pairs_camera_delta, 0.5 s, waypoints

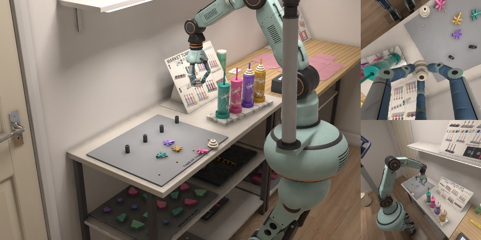R 79 -181 2193, 5 92 38, -99 1 12, 32, tips 0 -23 147, 21 13 146, -21 12 146. Base. Camera 1057, 0 -90 -44

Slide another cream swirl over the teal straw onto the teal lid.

position x=+125 y=-104 z=+77 rotation rx=+3.4 ry=+18.4 rz=+11.5 grip=-15 thumb thumb_x=+0 thumb_y=+4 thumb_z=-1 index index_x=-6 index_y=-5 index_z=-2 middle middle_x=+6 middle_y=-3 middle_z=-2
